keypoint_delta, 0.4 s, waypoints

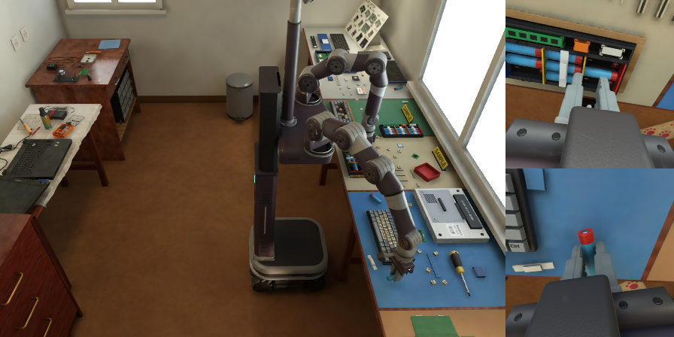R 569 1385 935, 1 100 -1, 27 -1 -96, 17. L 566 1337 1639, -1 100 1, 2 1 -100, 21. Base. Camera 1435, 0 66 75, 100 0 0

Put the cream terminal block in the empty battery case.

R498456539510499486491500517 L536501548502499499501500499 B500500500
